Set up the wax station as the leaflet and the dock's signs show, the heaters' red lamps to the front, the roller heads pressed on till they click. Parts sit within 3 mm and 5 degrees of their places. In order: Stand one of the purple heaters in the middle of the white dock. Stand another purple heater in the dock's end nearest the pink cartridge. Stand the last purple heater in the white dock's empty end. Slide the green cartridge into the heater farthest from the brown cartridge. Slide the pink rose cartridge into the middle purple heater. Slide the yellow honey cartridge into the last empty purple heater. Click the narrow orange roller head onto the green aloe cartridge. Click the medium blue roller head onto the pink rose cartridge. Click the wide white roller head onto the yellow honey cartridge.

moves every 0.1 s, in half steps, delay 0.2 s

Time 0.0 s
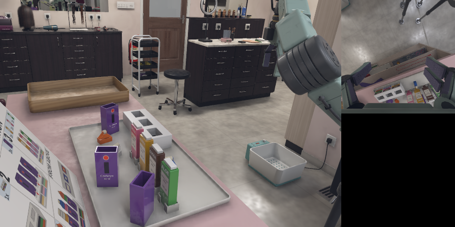C524 R592549460500600500503500400120e577527380

hold
B501499501
B502496504
B504492508
B506487513
B508483517
B510479521
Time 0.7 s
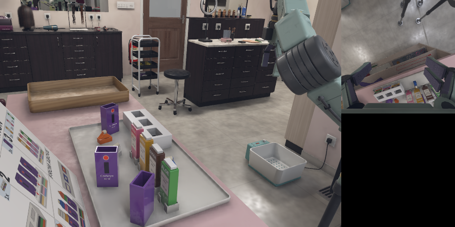C524 R590549460500600500504500400120e576527380

B512476525
B515472528
B516469531
B517467534
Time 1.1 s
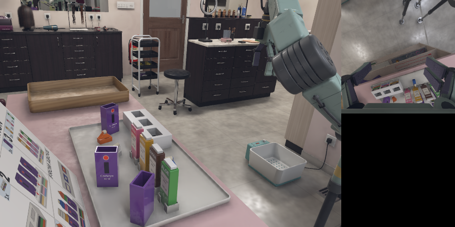C524 R583549462500600500510500401120e574527380

B519465537
B521461540
B522459542
B522458543
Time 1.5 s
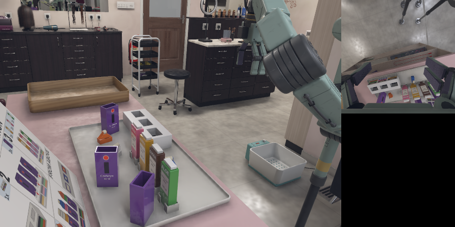C524 R570549463500600500520500402120e569527381

B522457544
B523456546
B524456546
B524456546
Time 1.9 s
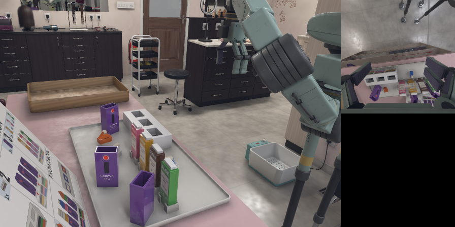C524 R554549462500600500532500405120e563527381

B523456545
B522458543
B522458543
B521460541
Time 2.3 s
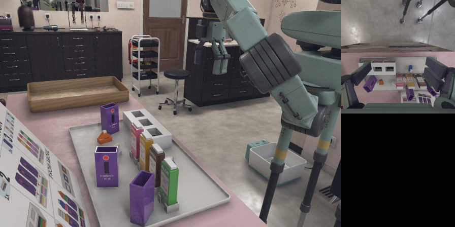C524 R536550460500600500545500411120e557527381

B520463539
B519465537
B517467534
B515470530
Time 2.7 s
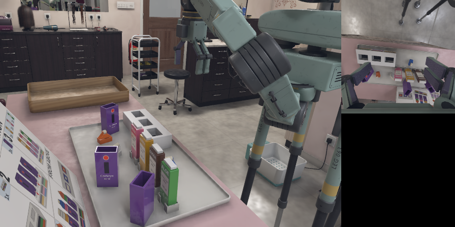C524 R521550455500600500555500417120e551527379

B514473527
B512477524
B510480520
B508484516
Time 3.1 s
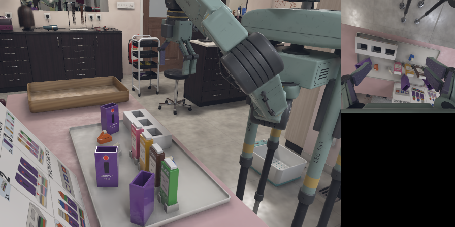C524 R510549451500600500563500422120e547527378

B505489512
B503493508
hold
hold
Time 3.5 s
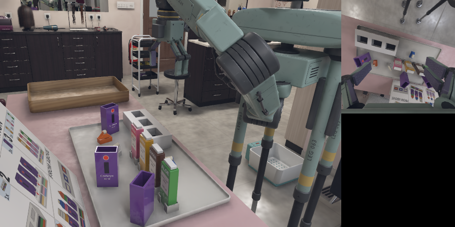C524 R504550448500600500567500426120e545527377

hold
hold
hold
R494498492500504500460
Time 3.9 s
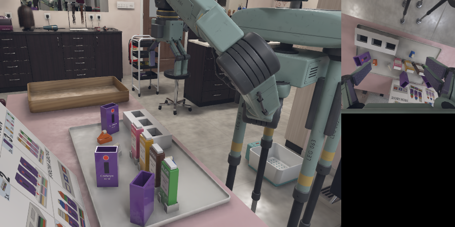C524 R504549447500600500567500426120e545527377

R485498478500508500460
R464502454500518500460
R443514429500528500460e496536478
R432540414500534500460e504542471
